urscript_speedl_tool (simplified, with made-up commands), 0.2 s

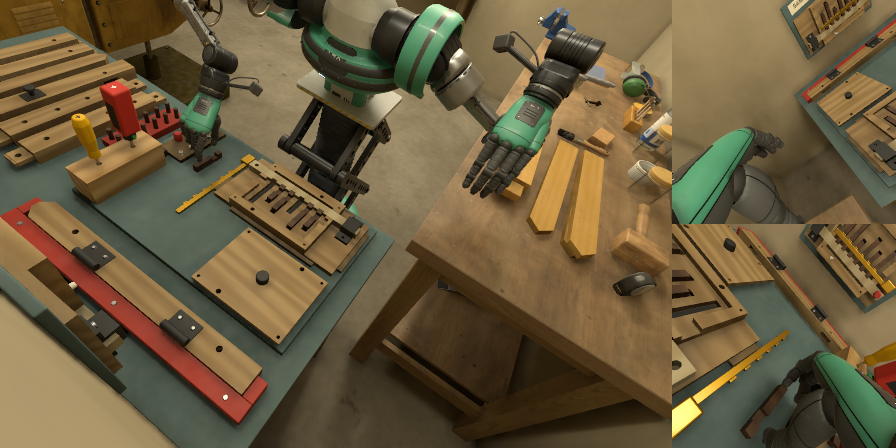R -203 648 713, -4 100 3, -29 2 -96, 37, tips 15 11 125, 15 81 125, 6 44 74, -10 40 66, -22 39 60. L 352 374 479, 0 100 0, 56 0 83, 96, tips 15 12 123, 21 -106 124, 4 -106 125, -13 -107 122, -28 -104 102. Base. Camera 1515, 16 77 62, 98 -21 0

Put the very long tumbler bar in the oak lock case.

right: speedl(in_tool([0.000, -0.005, 0.002, -0.02, 0.04, -0.69]), a=5)
right: rq_move(192)
right: set_thumb([0.000, 0.025, 0.000])
right: set_index([0.000, -0.038, 0.000])
right: set_middle([0.000, 0.000, 0.000])
right: set_ring([0.000, 0.000, 0.000])
right: set_little([0.000, 0.000, 0.000])
left: speedl(in_tool([0.000, 0.000, 0.000, 0.00, 0.00, 0.00]), a=5)
left: rq_move(0)
left: set_thumb([0.000, 0.000, 0.000])
left: set_index([0.000, 0.000, 0.000])
left: set_middle([0.000, 0.000, 0.000])
left: set_ring([0.000, 0.000, 0.000])
left: set_little([0.000, 0.000, 0.000])
set_base([0.000, 0.000, 0.00])
